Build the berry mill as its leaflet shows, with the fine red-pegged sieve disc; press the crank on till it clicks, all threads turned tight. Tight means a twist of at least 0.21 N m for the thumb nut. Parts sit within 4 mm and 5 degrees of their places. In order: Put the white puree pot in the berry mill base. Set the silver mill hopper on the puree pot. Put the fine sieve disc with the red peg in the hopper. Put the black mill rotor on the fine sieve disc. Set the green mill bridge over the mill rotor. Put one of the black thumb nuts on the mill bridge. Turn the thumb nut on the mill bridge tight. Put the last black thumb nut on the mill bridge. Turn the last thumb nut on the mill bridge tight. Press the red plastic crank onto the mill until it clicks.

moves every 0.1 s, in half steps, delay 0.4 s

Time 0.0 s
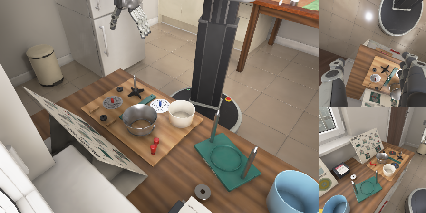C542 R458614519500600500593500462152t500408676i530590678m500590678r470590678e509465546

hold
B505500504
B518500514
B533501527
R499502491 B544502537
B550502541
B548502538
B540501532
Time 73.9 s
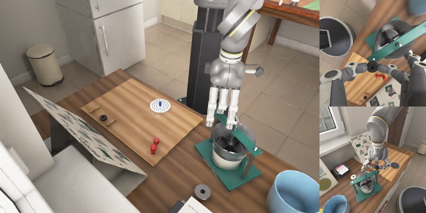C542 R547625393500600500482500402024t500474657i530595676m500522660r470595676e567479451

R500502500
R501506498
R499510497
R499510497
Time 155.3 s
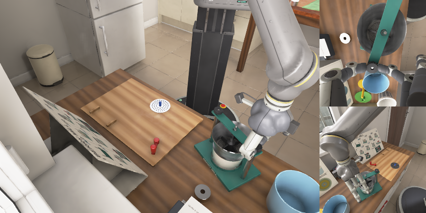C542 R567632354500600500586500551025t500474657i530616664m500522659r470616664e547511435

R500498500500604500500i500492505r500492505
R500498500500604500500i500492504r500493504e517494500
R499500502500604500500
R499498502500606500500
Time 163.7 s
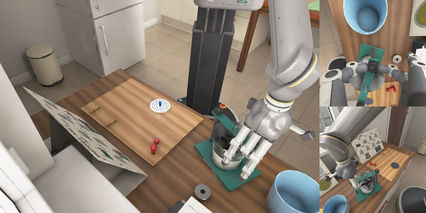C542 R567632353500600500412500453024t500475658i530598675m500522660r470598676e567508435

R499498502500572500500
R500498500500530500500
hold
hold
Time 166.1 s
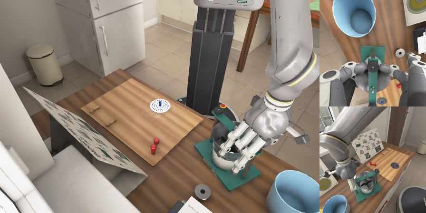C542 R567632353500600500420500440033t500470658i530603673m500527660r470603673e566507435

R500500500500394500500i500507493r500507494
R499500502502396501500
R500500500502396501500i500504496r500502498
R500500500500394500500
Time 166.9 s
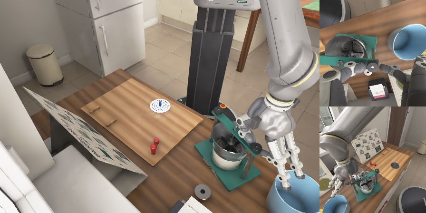C542 R567632353500600500566500425034t500470658i530620661m500527660r470624657e554509435

R500500500500400500500e472512500
R500500500502400501500
R498500499500400500500
R500500500500400500500
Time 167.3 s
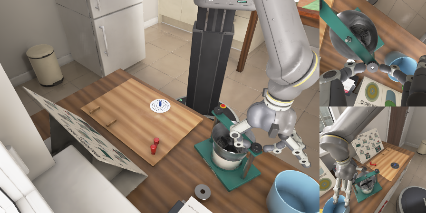C542 R567632353500600500600500504034t500470658i530625657m500527660r470624657e549510435

R502500501500400500500e460524503
R500500500500428500500e455528504
R496500499500470500500
hold
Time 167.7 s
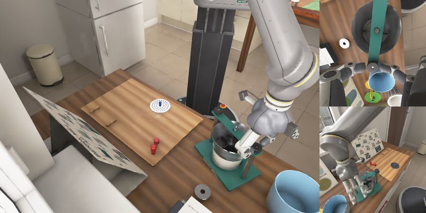C542 R567632353500600500568500574034t500470658i530625657m500527660r470624657e544512435

R504500501
Rt500501500m500499500
R497500501500502500500t500505500m500495500
R500502500500504500500
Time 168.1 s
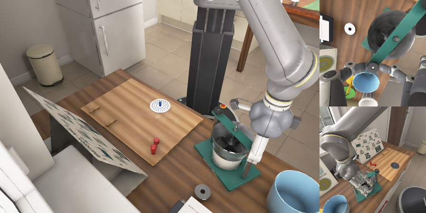C542 R567632353500600500549500587034t500470658i530625657m500527660r470624657e538516436

R502502501500506500500m500495500
R502500501500508500500t500499500m500499499
R502500501500516500500t500501499i500497502m500495498r500498502
R502502501500528500500t500504497i500493506m500491495r500494505
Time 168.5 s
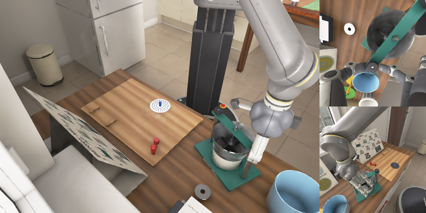C542 R567632353500600500551500586027t500473658i530625657m500524660r470624657e539516436

R502502501500552500500t500506497i500493506m500489495r500493506e517488500
R500500500500580500500i500492506r500492506e539476499
R500498500500594500500t500507498i500492506m500489496r500492506
R500498500500598500500i500492506r500492506
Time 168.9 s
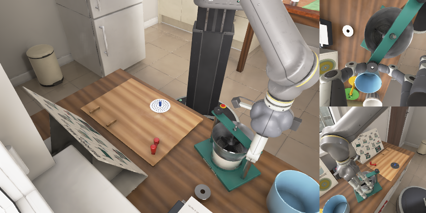C542 R567632354500600500565500576025t500473657i530621660m500522659r470621660e539516436

R499498502500600500500i500492505r500492505
R499498502500602500500i500492505r500492505
R499500502500600500500i500492505r500492505
R501500503500600500500i500492505r500492505
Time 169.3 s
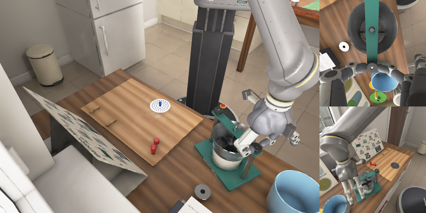C542 R567632353500600500599500513024t500474657i530612667m500522660r470612667e546512435

R501500503500600500500i500492504r500492505
R501500503500602500500r500493504
R501498503500604500500
R501500503500606500500i500496501r500498501
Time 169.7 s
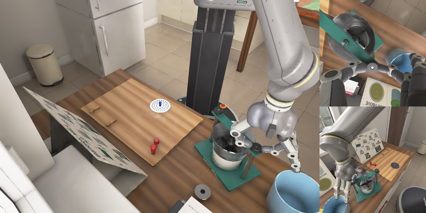C542 R567632353500600500585500447024t500474657i530603672m500522660r470604672e551510435

R501500503500604500500
R501500503500604500500
R503500503500600500500
R503498503500588500500
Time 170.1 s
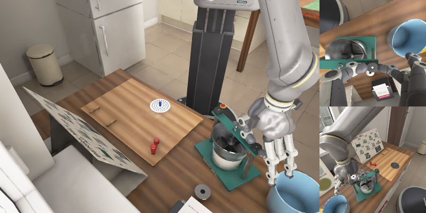C542 R567632353500600500520500402024t500474658i530597675m500522660r470597676e557509435

R503500503500578500500
R500500504500572500500
R499500504500562500500
R501500503500534500500
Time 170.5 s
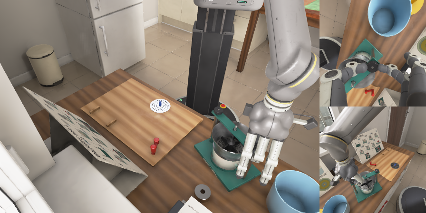C542 R567632353500600500442500418024t500475657i530594676m500523660r470597676e562508435

R501500503500510500500
R501500503500502500500
hold
Rt500508496i500502500m500484492r500500499
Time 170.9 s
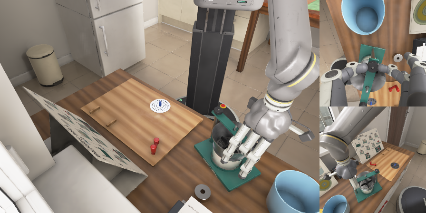C542 R567632353500600500417500444024t500475657i530594676m500523660r470597676e566507435

R502500501500504500500t500513493i500503499m500476486r500501499
R502500501500512500500t500514493i500501500m500474485r500499500
R501500503500528500500t500515493m500473485
R501500503500540500500i500499501r500498501
R501500503500546500500
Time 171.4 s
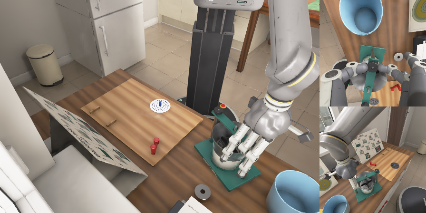C542 R567632353500600500417500445024t500475657i530596676m500523660r470597676e566507435

R501500503500548500500
R501500503499548502500
R501500503502548501500
R502500505502548501500
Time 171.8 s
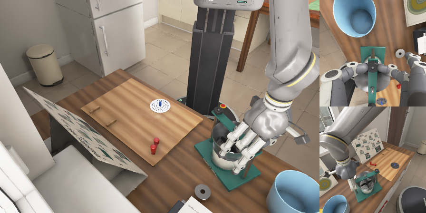C542 R567632353501600500407501465023t500476657i530596676m500522660r470596676e568507435

R503500503499542502500
hold
R502502501500508500500
hold
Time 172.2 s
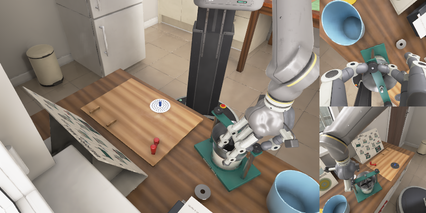C542 R567632353500600500400500504022t500476657i530595676m500522660r470595676e572508435

hold
Rt500510496i500499500m500481491
R501500503t500502499i500499500m500495498
Rt500499500i500501500m500501500
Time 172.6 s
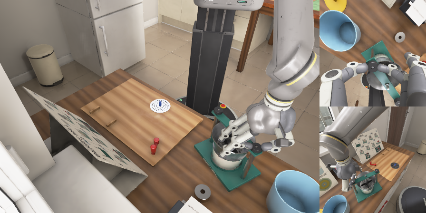C542 R567632353500600500401500514023t500476657i530595676m500522660r470595676e573508435

Rt500497500i500501500m500502500
Rt500496500m500502500
R502500501500500500500t500494500i500503498m500504499r500504498
Rt500494500i500515491m500506499r500516491
R500500500t500496501i500521487r500520489
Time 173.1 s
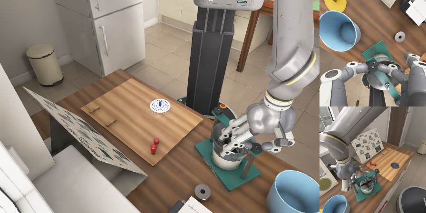C542 R567632354500600500401500514026t500475657i530596676m500524661r470595676e573508436

Rt500501501i500516490m500500499r500519488
R498488499i500514490m500497500r500514489
R498474499t500502500i500510492r500506495
R486464507r500504497
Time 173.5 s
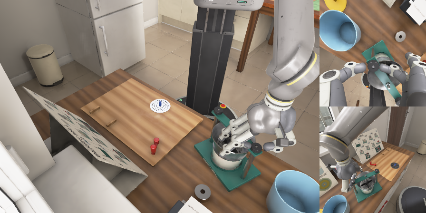C542 R567632354500600500401500514036t500469657i530604672m500529660r470604672e573508436

R467464519i500505496
R440476532500502500500r500505496
R418496542r500505495
R408510547500502500500
